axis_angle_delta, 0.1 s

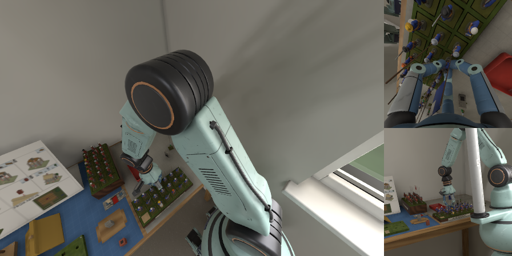R 329 124 56, -12 -8 -99, 99 -3 -12, 6, tips 0 -13 146, 9 5 146, -8 5 146. Base. Head -41 46. Camera 34 157 698, 53 -46 -72, -65 -76 0

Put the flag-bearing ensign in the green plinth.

position: 0.0 -0.1 -0.3; gripper: 0.0; thumb: 0.0 0.7 -0.3; index: -0.1 -0.4 -0.1; middle: 0.3 -0.5 -0.2
base: 0.0 0.0 0.0
